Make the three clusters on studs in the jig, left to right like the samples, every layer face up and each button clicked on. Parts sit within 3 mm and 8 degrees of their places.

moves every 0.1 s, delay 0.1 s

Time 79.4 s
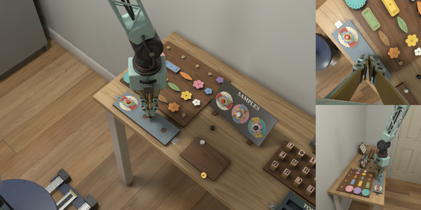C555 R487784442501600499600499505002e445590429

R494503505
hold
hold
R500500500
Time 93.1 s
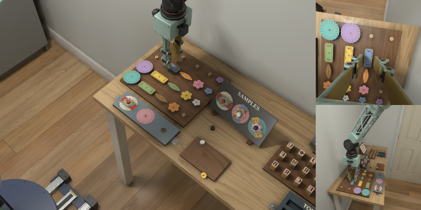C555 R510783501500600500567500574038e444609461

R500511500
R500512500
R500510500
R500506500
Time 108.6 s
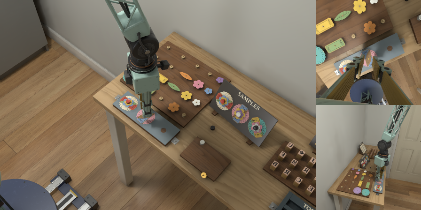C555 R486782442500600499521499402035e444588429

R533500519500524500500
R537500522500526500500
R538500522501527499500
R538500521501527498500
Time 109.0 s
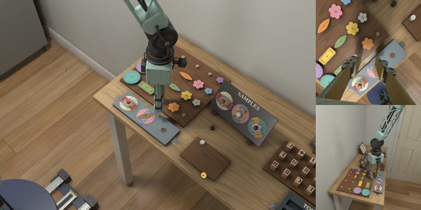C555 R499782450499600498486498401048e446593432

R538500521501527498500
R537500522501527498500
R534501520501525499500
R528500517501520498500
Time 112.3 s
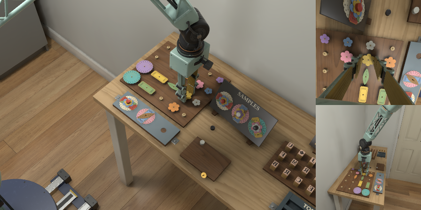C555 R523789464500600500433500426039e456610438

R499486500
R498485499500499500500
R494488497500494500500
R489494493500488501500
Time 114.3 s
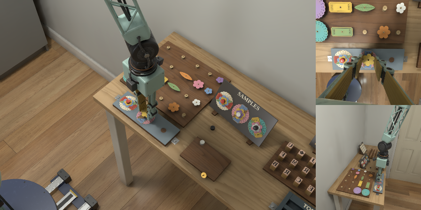C555 R485785442501600500566500425039e445590428

hold
hold
hold
R500501500
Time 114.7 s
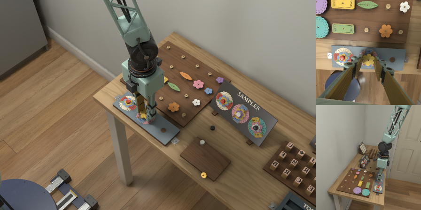C555 R484786441500600500568500426039e445590428

R500503500
R500505500
R500506500
R500505500
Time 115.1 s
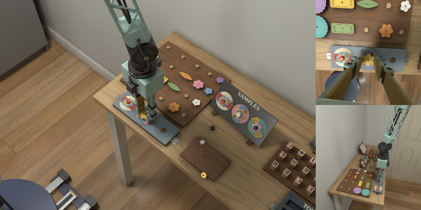C555 R484787441500600500568500426039e446591428

R500504500
hold
R500501500
hold
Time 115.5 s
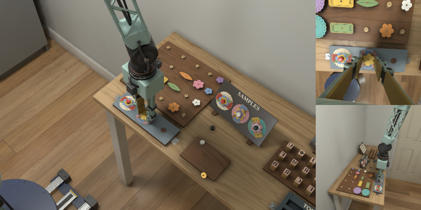C555 R484789441500600500568500426039e447593429

hold
R500500500500500500510
R500500500500500500505
hold
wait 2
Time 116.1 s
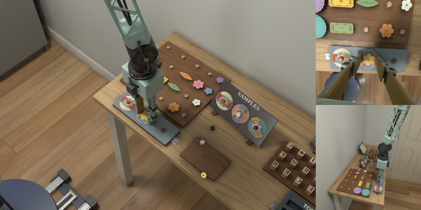C555 R484789441500600500568500426046e447593429

hold
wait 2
R500496500
R500492500
R500486501
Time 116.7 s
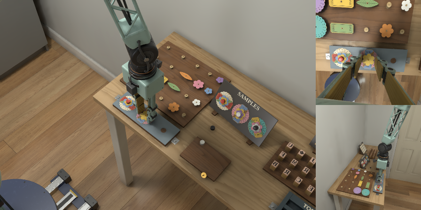C555 R484788441500600500568500426044e447592429

R503485502500501500493
R511488506500505500500
R521495512500510500500
R534499519500515501500
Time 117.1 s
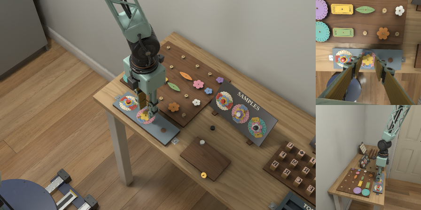C555 R487782443500600500564500423037e444589428

R543500524500519500500
R549501528500522500500
R549501529500523499500
R550501529500523499500
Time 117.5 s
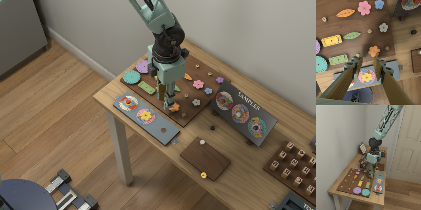C555 R505782453498600500540500408037e448595432

R550500528501523498500
R551500529501523498500
R550501529501523497500
R550501529501523497500
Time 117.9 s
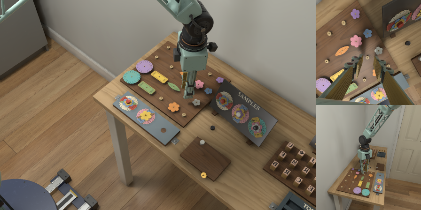C555 R526782465497600499507499400037e454607437

R550501528501522497500
R549501527501522497500
R546502526501521498500
R538501522501517497500
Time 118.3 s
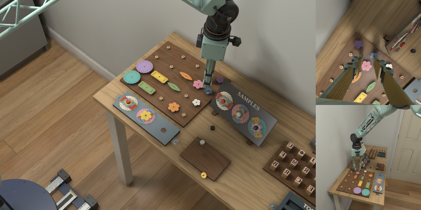C555 R546782476498600499474498403037e461623442

R529502516501512497500
R517501510501507497500
R510501505501504498500
hold
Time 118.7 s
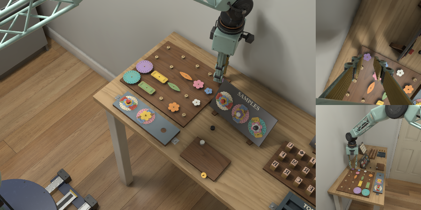C555 R557782482498600499459498409037e465635445

hold
hold
R500502500501500499500
R500505500
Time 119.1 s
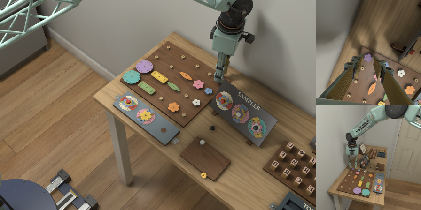C555 R557782483499600500459499409037e465635445

R500508500
R500511500
R500511500
R500510500
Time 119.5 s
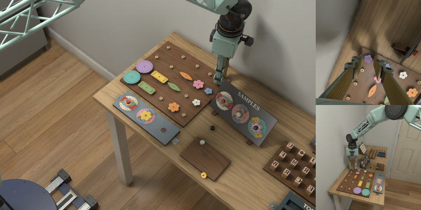C555 R557786483500600500458500409037e466636445

R500507500
R500505500
hold
hold
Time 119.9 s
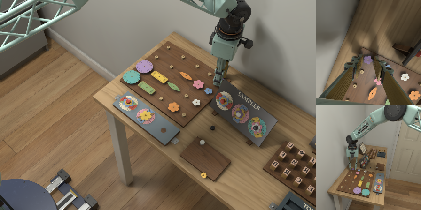C555 R557789483500600500458500409037e466638446

R500500500500500500488
hold
hold
hold
hold
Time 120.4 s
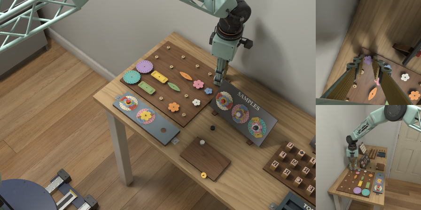C555 R557789483500600500458500409028e466639446

hold
R500500500500500500496
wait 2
R500496500
R500492500
R499486500
R497485499500501500500
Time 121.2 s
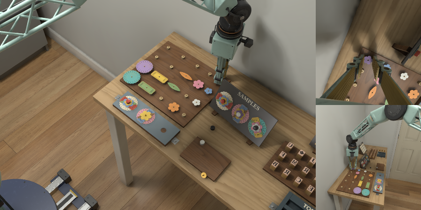C555 R557787483500600500458500409028e466637446

R489488494500504500500
R480493488500507501500
R467498481500510501500
R457498475499514501500
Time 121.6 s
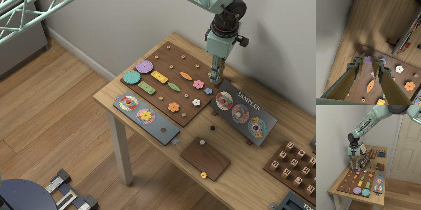C555 R551783479501600501452501412028e463629444

R451499472499516501500
R450500471499516502500
R450500471499516503500
R450500471499516503500
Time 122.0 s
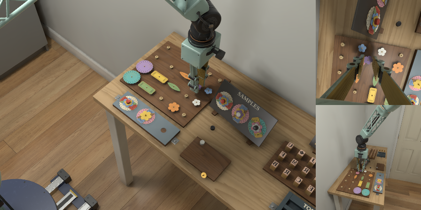C555 R531783468502600501434502425028e456612439

R450499472499516503500
R450500472499516503500
R450500472499517502500
R450502472499517502500
